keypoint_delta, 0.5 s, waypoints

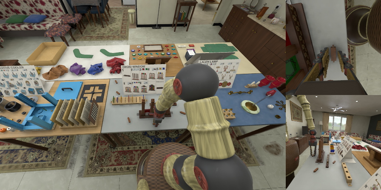R 114 891 339, 0 100 1, -4 1 -100, 28. Base. Camera 915, 0 81 58, 100 0 0

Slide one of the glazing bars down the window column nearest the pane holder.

R500500501499500471501500527 B501501500
